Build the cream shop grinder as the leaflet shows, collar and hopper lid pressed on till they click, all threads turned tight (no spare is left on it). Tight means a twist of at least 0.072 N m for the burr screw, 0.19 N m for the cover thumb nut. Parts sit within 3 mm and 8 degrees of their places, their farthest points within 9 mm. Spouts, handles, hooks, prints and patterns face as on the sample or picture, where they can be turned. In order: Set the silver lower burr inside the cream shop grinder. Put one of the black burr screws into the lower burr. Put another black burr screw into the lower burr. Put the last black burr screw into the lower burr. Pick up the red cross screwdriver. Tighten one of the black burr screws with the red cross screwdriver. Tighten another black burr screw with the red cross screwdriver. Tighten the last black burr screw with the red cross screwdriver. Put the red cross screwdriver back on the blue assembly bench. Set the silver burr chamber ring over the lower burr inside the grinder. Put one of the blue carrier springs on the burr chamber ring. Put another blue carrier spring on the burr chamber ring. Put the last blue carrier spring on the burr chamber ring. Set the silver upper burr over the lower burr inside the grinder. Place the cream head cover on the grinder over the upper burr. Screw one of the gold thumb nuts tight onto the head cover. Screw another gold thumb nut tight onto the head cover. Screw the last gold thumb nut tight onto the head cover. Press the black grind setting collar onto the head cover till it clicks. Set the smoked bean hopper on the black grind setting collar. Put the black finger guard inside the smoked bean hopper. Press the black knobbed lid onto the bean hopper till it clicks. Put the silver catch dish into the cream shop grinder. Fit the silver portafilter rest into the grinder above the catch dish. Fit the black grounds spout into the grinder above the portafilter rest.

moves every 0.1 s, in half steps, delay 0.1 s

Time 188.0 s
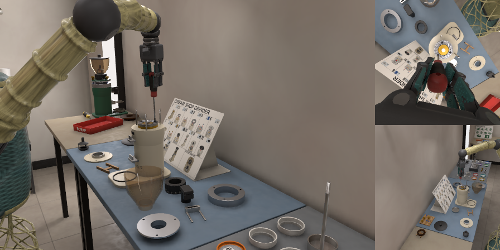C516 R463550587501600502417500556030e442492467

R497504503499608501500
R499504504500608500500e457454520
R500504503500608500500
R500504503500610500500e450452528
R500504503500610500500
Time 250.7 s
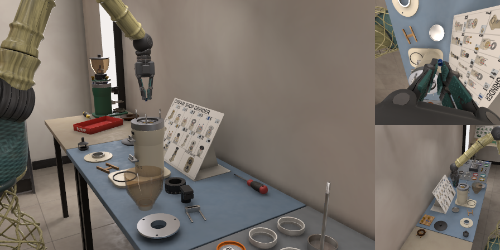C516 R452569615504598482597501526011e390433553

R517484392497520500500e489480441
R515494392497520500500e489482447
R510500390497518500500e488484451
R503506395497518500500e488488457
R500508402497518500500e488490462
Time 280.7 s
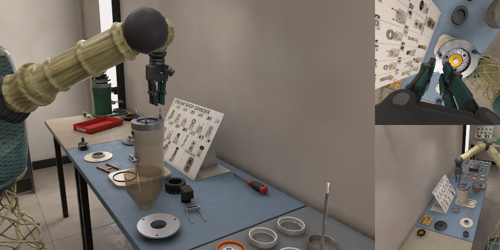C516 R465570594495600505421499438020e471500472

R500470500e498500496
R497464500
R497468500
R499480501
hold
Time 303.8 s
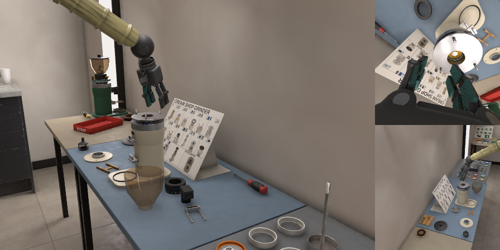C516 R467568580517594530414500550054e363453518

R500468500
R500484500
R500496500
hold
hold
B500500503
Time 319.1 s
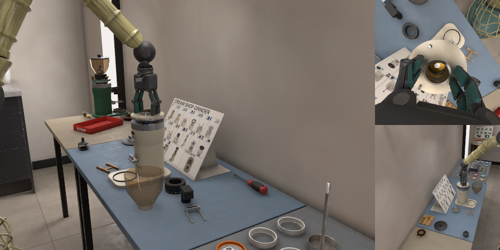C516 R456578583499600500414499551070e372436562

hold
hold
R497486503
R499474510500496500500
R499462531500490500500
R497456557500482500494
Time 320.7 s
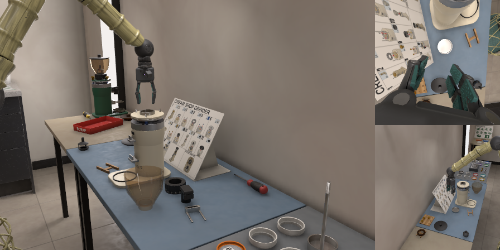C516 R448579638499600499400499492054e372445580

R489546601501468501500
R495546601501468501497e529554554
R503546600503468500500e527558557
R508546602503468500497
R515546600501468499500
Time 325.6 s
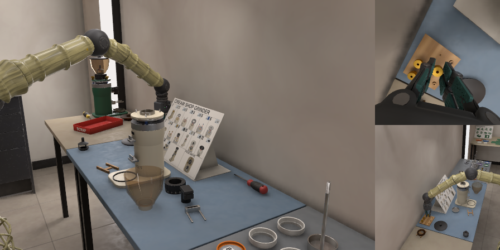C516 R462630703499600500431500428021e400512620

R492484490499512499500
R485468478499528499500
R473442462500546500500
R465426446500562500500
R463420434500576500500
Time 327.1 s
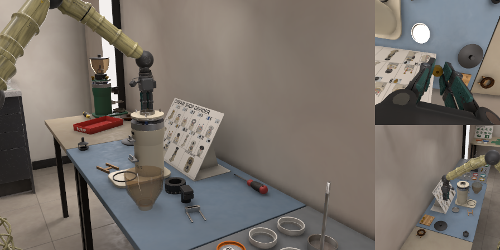C516 R447590652500600501472499596021e359463611

R506450413497600500500
R509450413499600501500e454500512
R510448415499598501500e460504515
R510450417499596501500e467506513
R513450417499596501500e482496499
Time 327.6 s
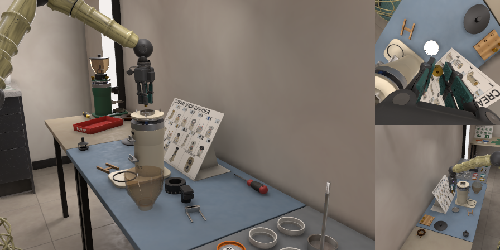C516 R449575628500600501562500578021e345460612

R513452420499596501500e492486488
R515454419497596500500e498484485
R514466416497596500500e503486484
R513476414500598500500
R513488414500600500500
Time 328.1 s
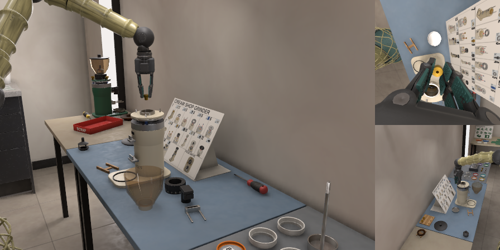C516 R452565608499600501600501506021e343457609

R513496414497600500500
R510500415497598500500
R509500416499598499500e520534529
R505500418500596500500e524536530
R502502421499592501500
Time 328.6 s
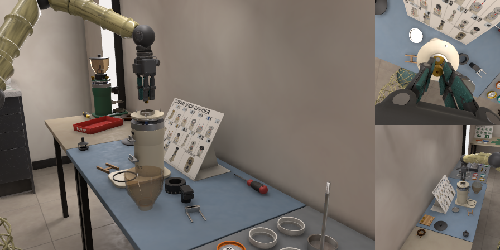C516 R456563581500600501555501416021e347463615

R500502438499574501500
R499500459499550499500
R498498479499526499500
hold
R500500500
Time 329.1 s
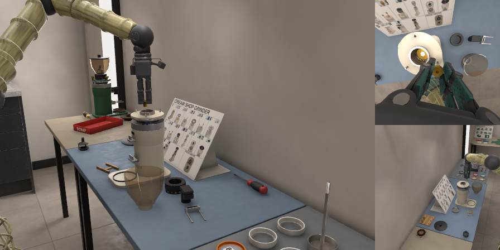C516 R456563569500600501507501400021e353469618

hold
hold
hold
R497502500
R500508500
R500516500
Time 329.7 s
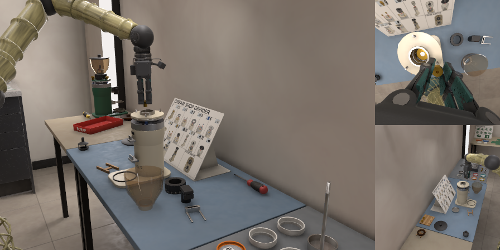C516 R456564569500600501507501400021e353469618

R500522500
R497524500
R497522500
R499518499e506512508
R500514500
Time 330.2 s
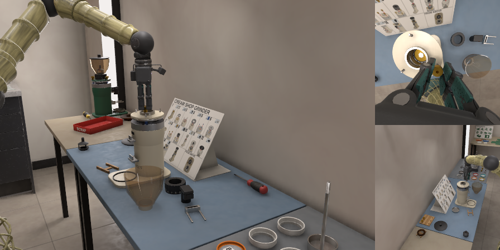C516 R456569569500600501507501400021e355471619

R499512501
R499510501
R500506500
R500504500
hold
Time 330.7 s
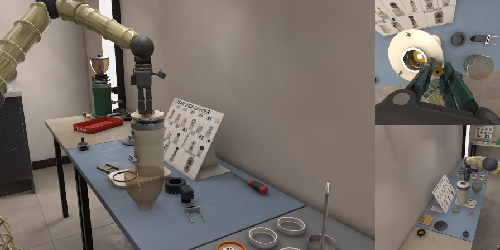C516 R456573569500600501507501400021e356473620

hold
R500500500500522500500
R500500500500546500500
R500500500500554500500
R500500500500550500500
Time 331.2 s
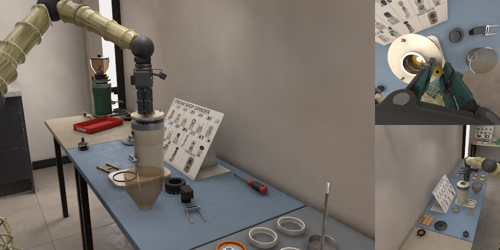C516 R456573569500600501490501400021e356475622

R500500500500530500500e501522514
hold
hold
hold
R500500500500500500510
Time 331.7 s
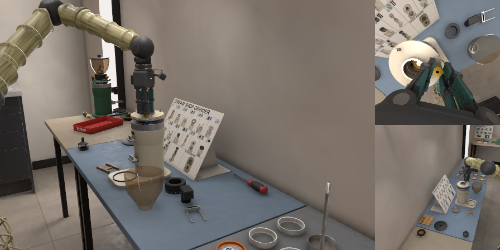C516 R456573569500600501467501406021e356479625

hold
hold
hold
R497498500500490500500
R497500500500476500500
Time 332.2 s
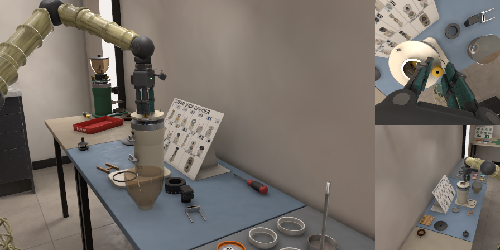C516 R456573569500600501468501405031e356479625

R500500500500452500500
R500498500500424500500e500460470
R499498499500404500500
R497498500500396500500
R499498501500394500500e503444449
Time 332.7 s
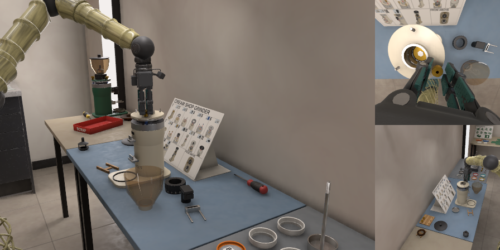C516 R456573569500600501532501405031e356470618

R500498500500392500500
R500498500500392500500
R499498499500392500500
R499498499500392500500e511444429
R499498501500394500500
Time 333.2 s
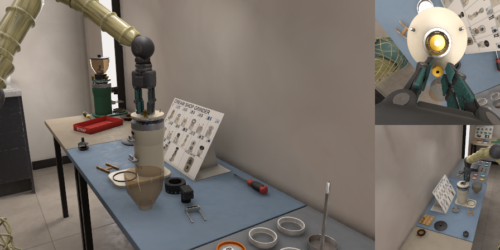C516 R456573569500600500595500470031e358453600

R499500501500394500500
R499498499500394500500
R499498499500392500500
R500498500500392500500
R500500500500394500500
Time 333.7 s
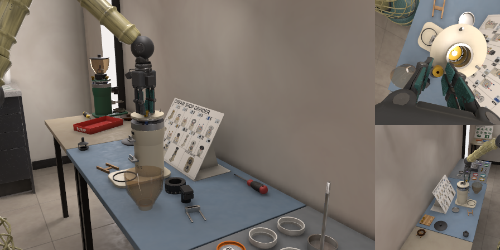C516 R456573569500600500567500574031e363439576

R500500500501392501500
R499498499501392501500
R499498499500394500500
R499500501500392500500
R499500501500394500500
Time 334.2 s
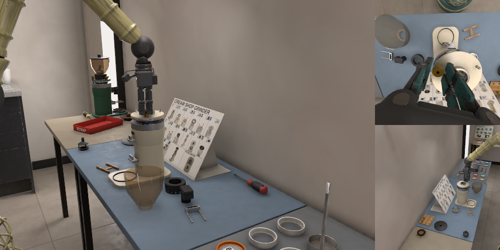C516 R456573569499600500470500595031e371432548

R500500500500394500500
R500498500500398500500
R500498500500400500500e524508438
R499500501500402500500e507504477
R497500503500402500500e501502496
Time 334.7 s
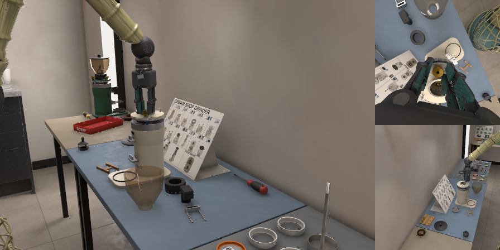C516 R456573568500600500406500534031e380433524

R497498500500402500500e499500501
R499498499500402500500e500500503
R500500500500402500500e501500501
R500500500500402500500e501500501
R499500501500402500500e500500500
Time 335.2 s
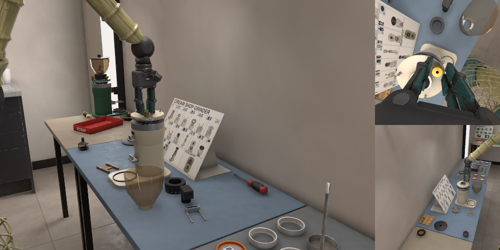C516 R456573569499600500417500444031e381433523

R497498500500400500500e500500500
R500498500500402500500e500500500
R500500500500402500500e500500500
R499500501500418500500e500502500
R499500501500444500500e500500500
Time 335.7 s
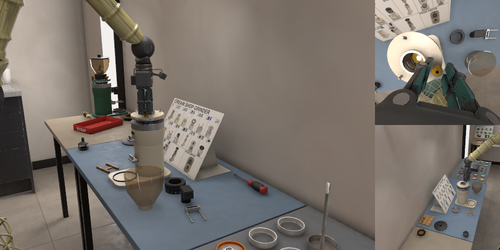C516 R456573569499600500505500400031e381433523

R500498500500468500500e500500500
R499498499500488500500
hold
hold
hold
R499500501
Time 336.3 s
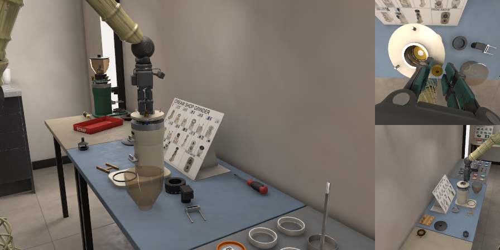C516 R456573569499600500525500403031e381433523

hold
hold
R499500501500500500469
hold
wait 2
R497498500500504500500
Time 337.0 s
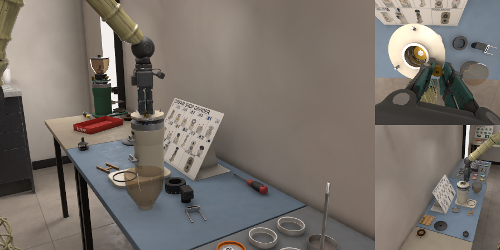C516 R456573569499600500525500403021e381433523

R497498500500526500500
R497498500500552500500e480492552
R497498500500580500500
R497498500500602500500e462496598
R497498500500610500500
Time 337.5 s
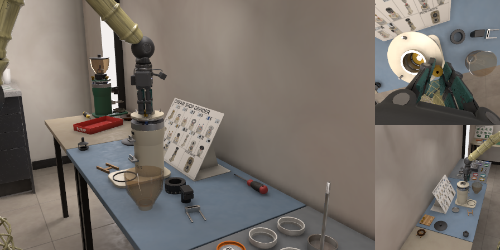C516 R456573569499600500497500400021e377432533

R497498500497610500500
R497498500497612500500e463514615
R497498500497614500500
R497498500497614500500e466530618
R497498500497610500500e467538616
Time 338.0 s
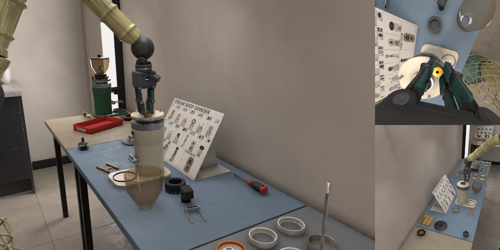C516 R456573569500600501407500463021e367434560

R497498500499610501500
R497498500499612501500e474550609
R497498500499612501500
R497498500497610500500e481560601
R497498500499610501500
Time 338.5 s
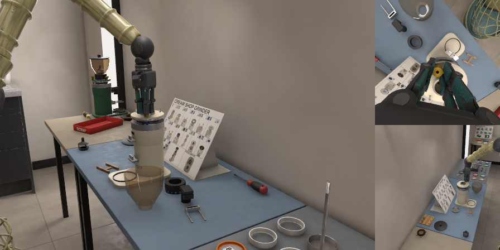C516 R456573569500600501423499564021e360445589

R497500500499612501500e487568588
R497500500499612501500
R497500500499610501500e491570575
R497500500499610501500
R497500500499610501500e496566561
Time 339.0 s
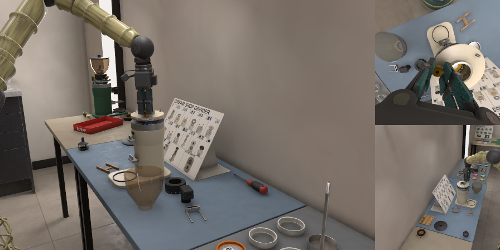C516 R456573569500600501519499598021e356463611

R497500500499612501500
R499500501499612501500e500564551
R497500500499608501500
R499500501499606501500e502560540
R497500500499604501500
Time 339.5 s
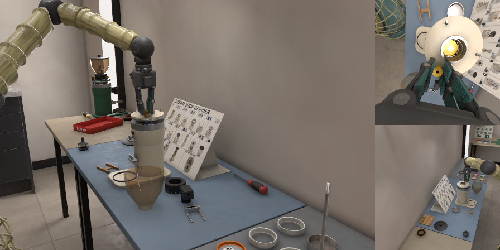C516 R456573569500600501595500531021e356480625

R499500501499606501500e503556532
R497500500499608501500
R497500500500606500500e506552527
R497500500500604500500
R497500500499606501500e507548520
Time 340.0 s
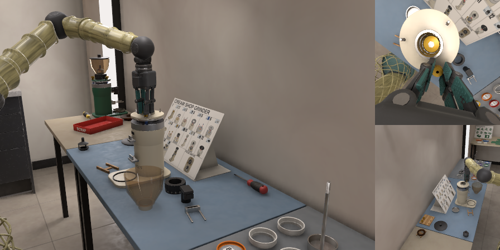C516 R456573569500600501576500435021e357495634

R497500500499604501500e507550520
R497500500500604500500e506546517
R497500500500594500500
R497500500499576501500e508532510
R497500500500552500500
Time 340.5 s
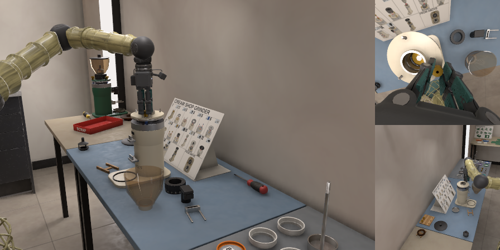C516 R456573569500600500490500401021e358507638

R497500500500526500500
hold
hold
R499500501500500500510
R499500501500496500500
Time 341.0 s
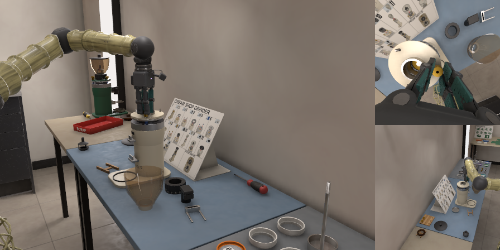C516 R456573569500600500466500406021e359510640

R497500500500482500500
R499498499500464500500e498488496
R500498497500438500500
R501500499499414501500e498466487
R499498499500400500500e496462486
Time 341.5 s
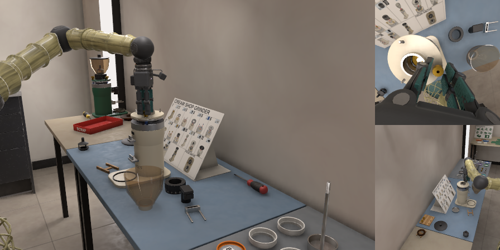C516 R456574569500600501493501400031e358506638

R499498501500398500500
R500498500500398500500e495454482
R499498499500396500500e496458480
R499500499500396500500
R500498500500394500500e496450475
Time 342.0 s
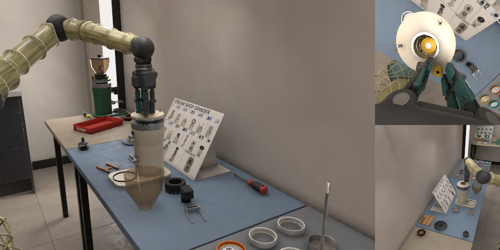C516 R456573569500600500579500439031e357495634

R499498501500392500500
R499500501500392500500e496448469
R499498499500392500500e497450468
R499498499500392500500
R499498499500392500500e499442459
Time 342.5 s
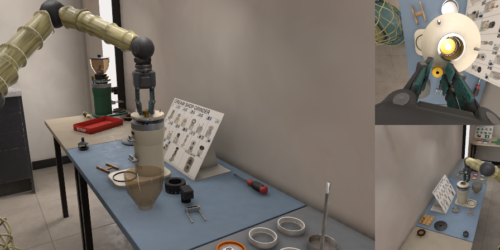C516 R456574569500600500597500526031e356480625

R499498499500394500500
R499498501500394500500e501442452
R500498500500392500500e503444449
R500498500500392500500
R500498500500392500500e507440433
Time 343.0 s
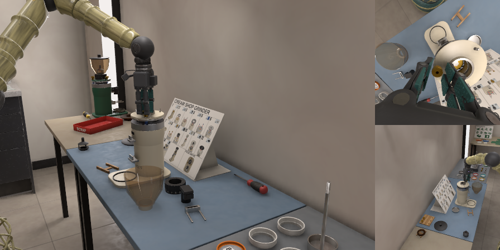C516 R456574569500600500516500599031e356464612

R499498499500394500500e508442432
R499498499500392500500e512442424
R500498500500392500500e516444417
R500500500500392500500e517448413
R500500500501392501500e520450410
